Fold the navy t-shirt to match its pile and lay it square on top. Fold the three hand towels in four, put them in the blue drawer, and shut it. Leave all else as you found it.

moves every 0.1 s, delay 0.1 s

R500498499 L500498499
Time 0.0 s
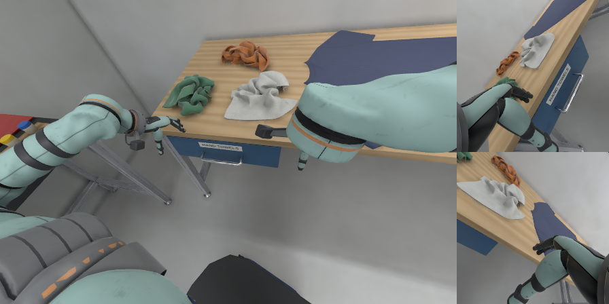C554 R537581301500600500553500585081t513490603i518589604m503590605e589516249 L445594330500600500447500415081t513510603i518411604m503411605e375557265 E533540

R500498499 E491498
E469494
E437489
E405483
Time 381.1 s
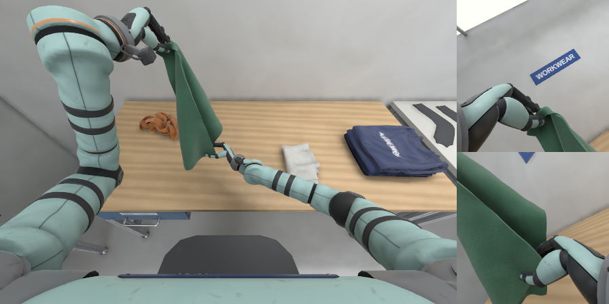C554 R484633346400509500500500600014t513524605i518551605m504551606e582609280 L468541355533572561502565424001t514472606i520458605m502459606e426592296 E500553

Rt499505500i500495500m500494500
Rt500505500i500494500m500494500
Rt500506500i500494500m500494500
Rt500506500i500494499m500494500
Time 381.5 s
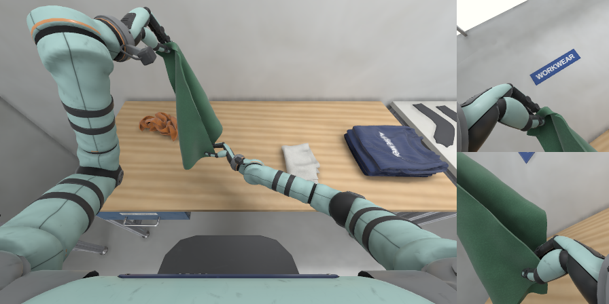C554 R484633346400509500500500600003t512529605i518545606m504544606e582609280 L468541355533572561502565424001t514472606i520458605m502459606e426592296 E500553

Rt500508499i500493498m500494499
Rt501507498i500495498m500497498
Rt501514496i499491497m500494497
Rt502519493i498488495m501492495
Rt502520493i498487495m501491496
hold
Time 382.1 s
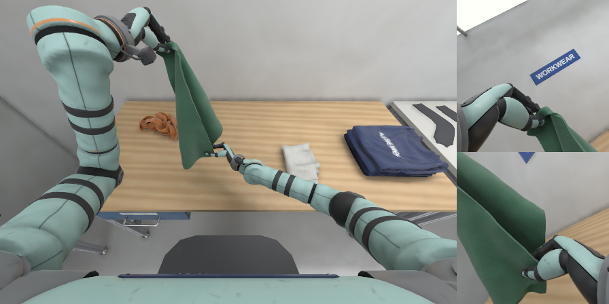C554 R484633346400509500500500600001t512530606i519543606m503543607e582609280 L468541355533572561502565424001t514472606i520458605m502459606e426592296 E500553

hold
hold
Rt501521493
hold
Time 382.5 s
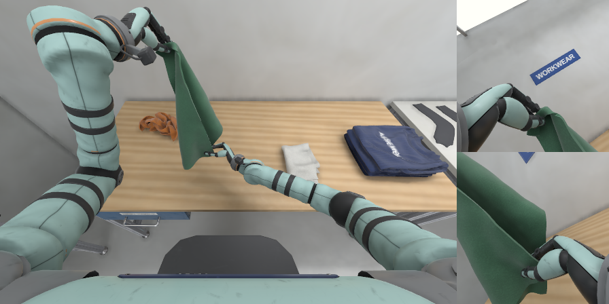C554 R484633346400509500500500600001t513529606i521542605m504543607e582609280 L468541355533572561502565424001t514472606i520458605m502459606e426592296 E500553

hold
hold
Rm500490495
hold
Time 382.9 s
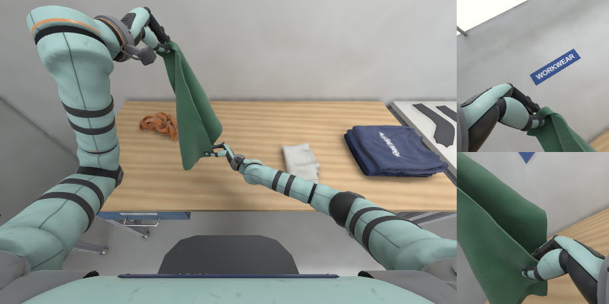C554 R484633346400509500500500600001t513529606i521542605m504543608e582609280 L468541355533572561502565424001t514472606i520458605m502459606e426592296 E500553

hold
hold
hold
hold
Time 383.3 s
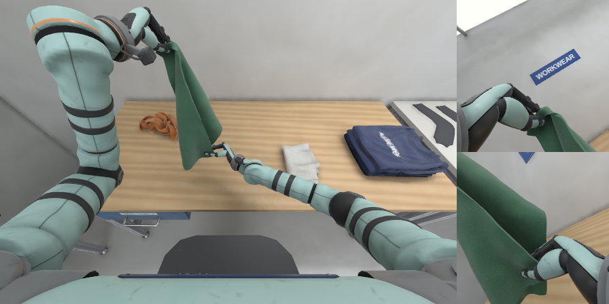C554 R484633346400509500500500600000t513529606i521541605m501542607e582609280 L468541355533572561502565424001t514472606i520458605m502459606e426592296 E500553

hold
hold
hold
hold
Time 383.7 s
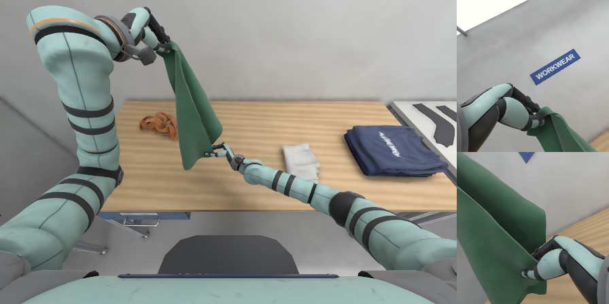C554 R484633346400509500500500600000t513529606i521541605m501541607e582609280 L468541355533572561502565424001t514472606i520458605m502459606e426592296 E500553

R501498498
R506496498501501497500 L498498498
R512493497503501494500 L495498497500500501500
R519489496504502491500 L491498495500499502500
R525486495505503489500 L489499494500499503500
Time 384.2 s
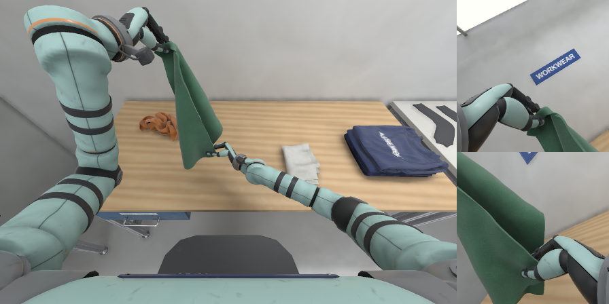C554 R487632345401514501501498600000t513529606i521541605m501541607e584611276 L467541355532572561501564424001t514472606i520458605m502459606e426592295 E500553

R528485495506504488500 L488499494499499503500
R527485496506504487500 L488500495499499502500
R526485497505504487500 L489501495499499502500
R525485497505504487500 L490502495499499503500
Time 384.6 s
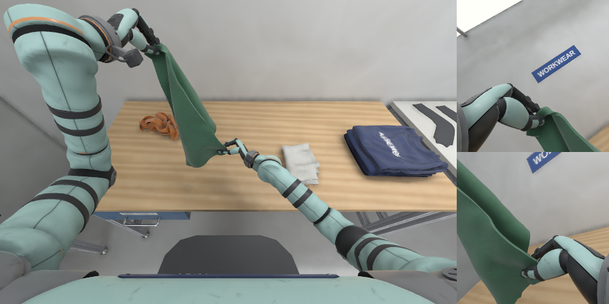C554 R498627344406532508505490599000t513529606i521541605m501541607e584619260 L462542353528574561500564423001t514472606i520458605m502459606e422591295 E500553

R525484497505504487500 L490504495500499503500
R525483496505503488500 L490506495500499503500
R524483496506503488500 L491508494499499502500
R523483497506504487500 L492510494499499502500
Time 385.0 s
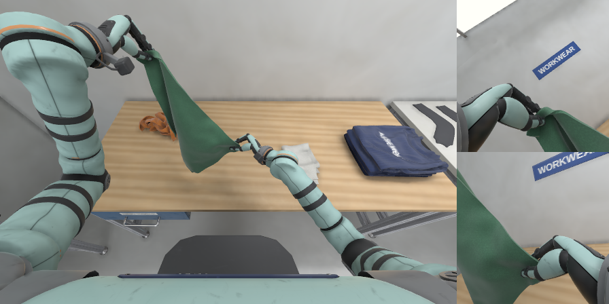C554 R510621343414549516508481598000t513529606i521541605m501541607e587621254 L457544351524575561498563423001t514472606i520458605m502459606e418593292 E500553

R522483497505504487500 L492511494499499503500
R521484496505503487500 L492512494500499503500
R521484497505503487500 L493514495500499502500
R519484497506503488500 L494516494499499502500
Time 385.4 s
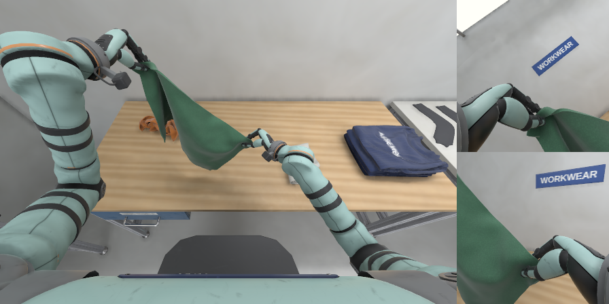C554 R521614343427563526508471595000t514529606i521541605m501541607e591620253 L453550349521577561497562422001t514472606i520458605m502459606e415597287 E500553

R519484497506504487500 L495518494499498503500
R518484496505504487500 L497519494499499503500
R517484497505504487500 L498520494499499503500
R517485497505503487500 L499521494
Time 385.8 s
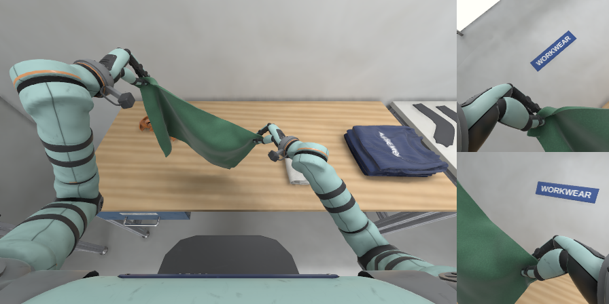C554 R530608342442574535507462592000t514530606i521541605m502539606e595618253 L451559347517578560496561421001t514472606i520458605m502459606e414602280 E500553

R516485497505503487500 L499523494500499502500
R514486497506504487500 L499524493499499503500
R513486498506504487500 L500525493499499503500
R512486498505503487500 L501525494499499502500
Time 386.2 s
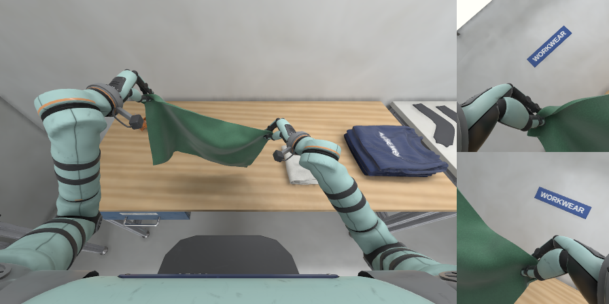C554 R537603342460580544504453588000t514530606i521541605m502539606e598616254 L450569345512579560495560420001t514472606i520458605m502459606e413609271 E500553

R511486497505504487500t500521493 L502526494499499502500
R510487497505504487500 L503527494500499503500
R509487497505504487500i495489495 L505528494500499503500
R508487497505503487500 L506528494
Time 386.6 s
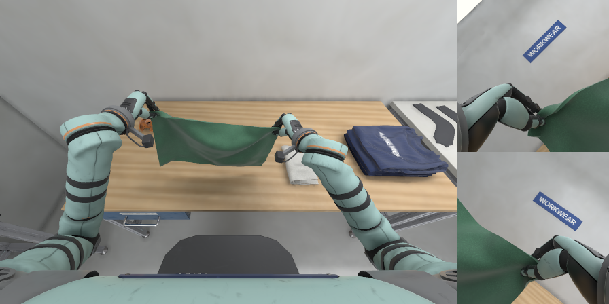C554 R543597341479583552498446584000t515530606i521542605m502539606e599615257 L451582343508580559494560420001t514472606i520458605m502459606e413615261 E500553

R506490498504503490500i497487495 L505523494499500502500
R504493499503502493500 L504516495
R502495499502501496500e503497503 L502508498
hold
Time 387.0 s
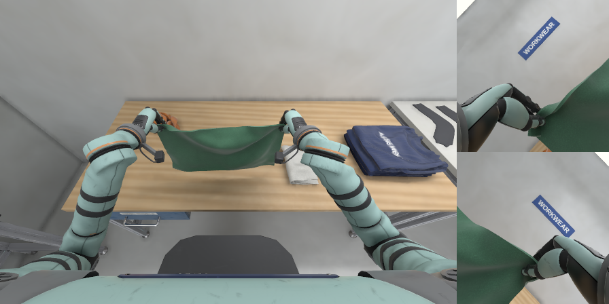C554 R546593341494581558493442581000t514531606i514543605m502539606e599614260 L453592341506581558493559419001t514472606i520458605m502459606e414618252 E500553

hold
hold
hold
L500498498
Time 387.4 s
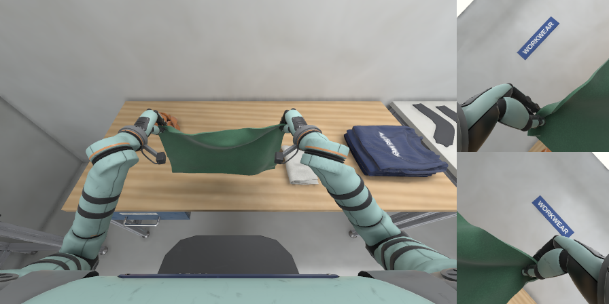C554 R546593341495581558493441581000t514531606i514542605m502539606e600613260 L453593341506581558493558419001t514472606i520458605m502459606e414618252 E500553

hold
hold
hold
hold
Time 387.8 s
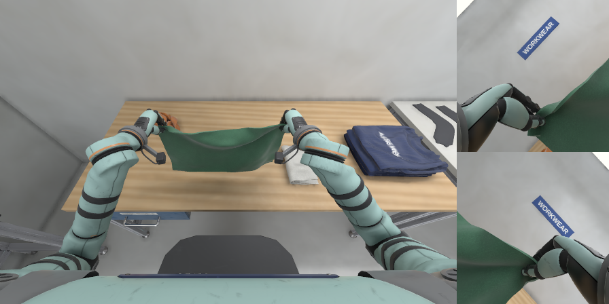C554 R546593341495581558493441581000t514531606i514542605m502539606e600613260 L453593341506581558493558419001t514472606i520458605m502459606e414618252 E500553

L500498499501499500500
hold
L500498498500500500500
hold
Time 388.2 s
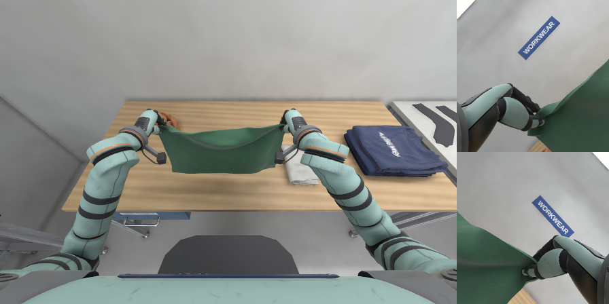C554 R546593341495581558493441581000t514531606i514542605m502539606e600613260 L453593341505581559493559420001t514472606i520458605m502459606e415619251 E500553

hold
hold
hold
hold
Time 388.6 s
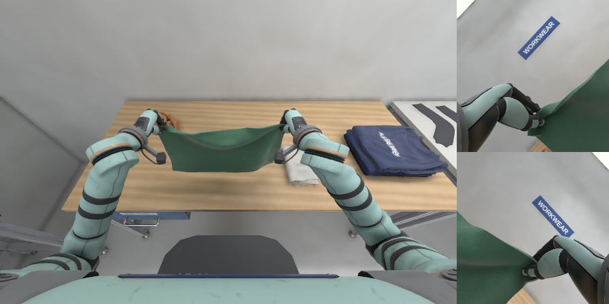C554 R546593341495581558493441581000t514531606i514542605m502539606e600613260 L453593341505581559493559419001t514472606i520458605m502459606e415619251 E500553

hold
hold
hold
hold
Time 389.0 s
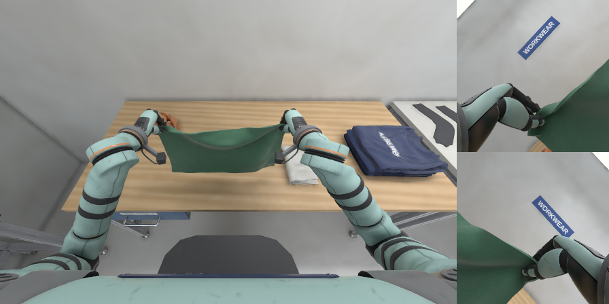C554 R546593341495581558493441581000t514531606i514542605m502539606e600613260 L453593341505581559493559419001t514472606i520458605m502459606e415619251 E500553

hold
hold
hold
hold
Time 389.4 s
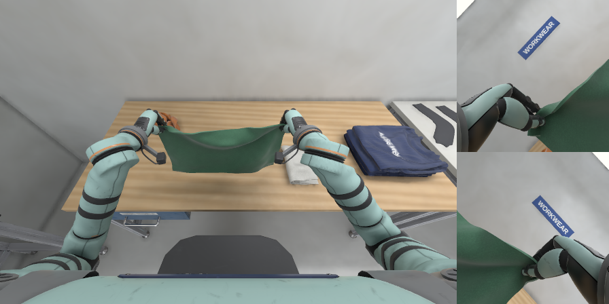C554 R546593341495581558493441581000t514531606i514542605m502539606e600613260 L453593341505581559493559419001t514472606i520458605m502459606e415619251 E500553

hold
hold
hold
hold
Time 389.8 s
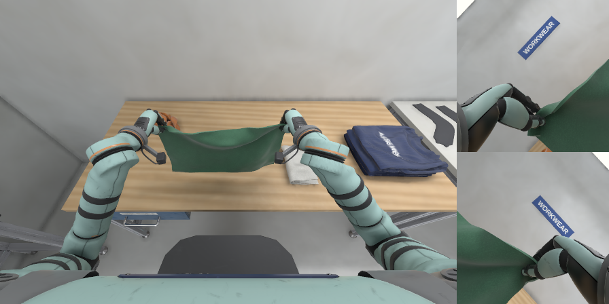C554 R546593341495581558493441581000t514531606i514542605m502539606e600613260 L453593341505581559493559419001t514472606i520458605m502459606e415619251 E500553

hold
hold
hold
hold
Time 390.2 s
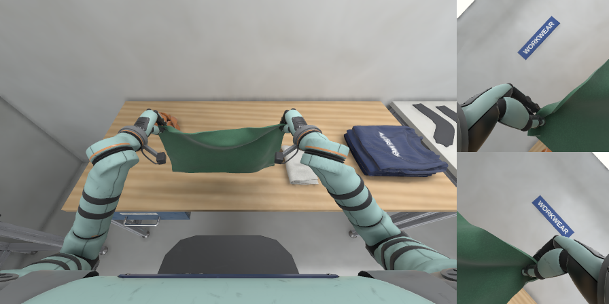C554 R546593341495581558493441581000t514531606i514542605m502539606e600613260 L453593341505581559493559419001t514472606i520458605m502459606e415619251 E500553

hold
hold
hold
hold
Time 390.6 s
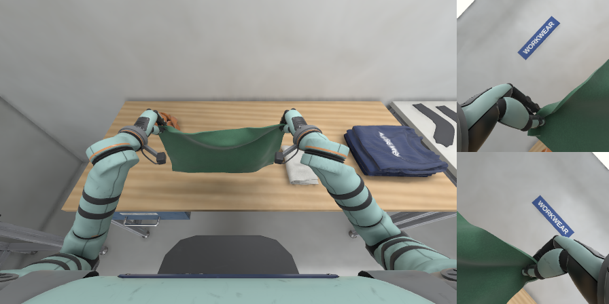C554 R546593341495581558493441581000t514531606i514542605m502539606e600613260 L453593341505581559493559419001t514472606i520458605m502459606e415619251 E500553

hold
hold
hold
hold
hold
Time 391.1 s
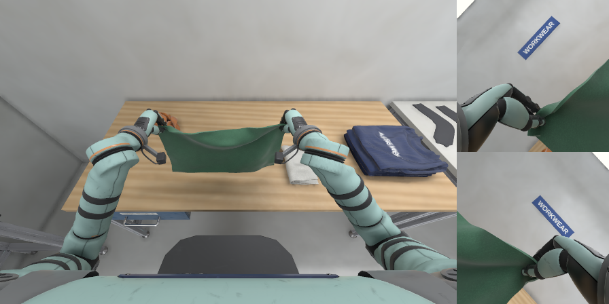C554 R546593341495581558493441581000t514531606i514542605m502539606e600613260 L453593341505581559493559419001t514472606i520458605m502459606e415619251 E500553

R502501498 L498501499
R504504498 L496503499
R505504499 L495504498
R505503499 L495503498
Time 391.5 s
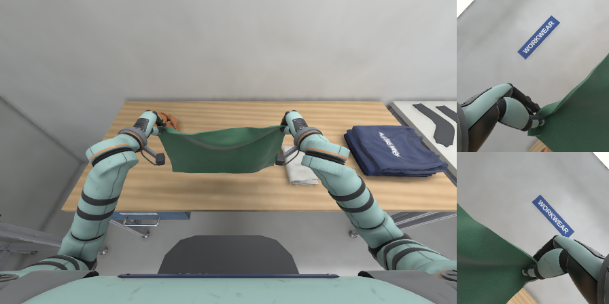C554 R548595341495581558493442581000t514531606i514542605m502539606e601613259 L452594341505581558493559419001t514472606i520458605m502459606e414619250 E500553

L497501499
hold
R500499499 L500499499
hold
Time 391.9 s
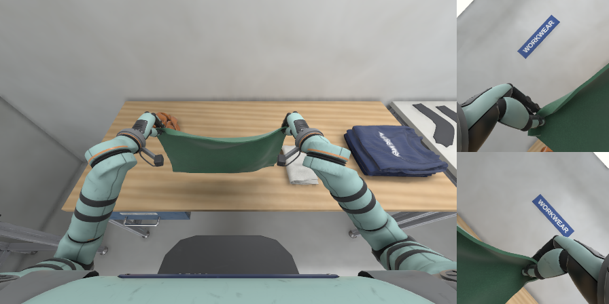C554 R549595341495581558493441581000t514531606i514542605m502539606e602613257 L451596341505581559493559419001t514472606i520458605m502459606e413618249 E500553

hold
hold
hold
hold
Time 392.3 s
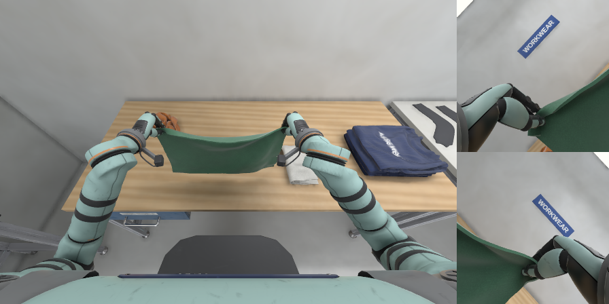C554 R549596341495581558493441581000t514531606i514542605m502539606e602613257 L451596341505581559493559419001t514472606i520458605m502459606e413618249 E500553

hold
hold
hold
hold
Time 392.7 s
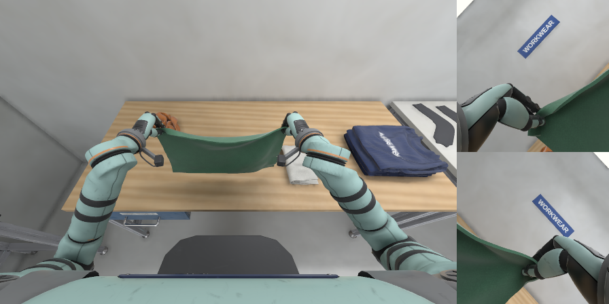C554 R549596341495581558493441581000t514531606i514542605m502539606e602613257 L451596341505581559493559419001t514472606i520458605m502459606e413618249 E500553

hold
R501498492 L499500492
R502499485499500500500 L499501485499500500500
R502500483498500500500 L498503483498500500500
R501501485498500500500 L498504485498500500500
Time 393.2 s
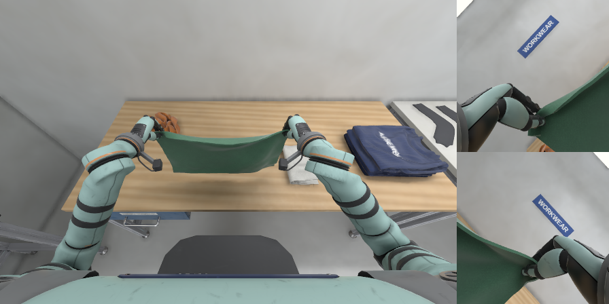C554 R549596337495582557493442581000t514531606i514542605m502539606e602613255 L451596337506581558493558419001t514472606i520458605m502459606e413619246 E500553

R500501486498500500500e496506490 L499505487498500501500
R498501487498499500500e451530475 L499505487498500501500
R501506491497500499500e422539465 L498510491497500500500
R503516498496501499500e450520475 L498518498496500500500
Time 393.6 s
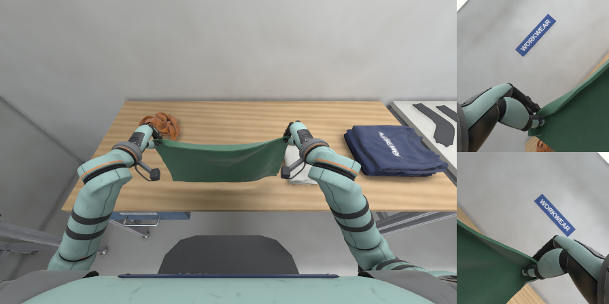C554 R549597332494584555492445583000t514531606i514542605m502539606e593620248 L450599332505583555493555417001t514472606i520458605m502459606e411619240 E500553

R501521507496501499500 L498523507495500500500
R502521517496501499500 L500522517496500500500
R502521524497500500500 L502520524497500501500
R502519527498500500500 L502519527498500501500
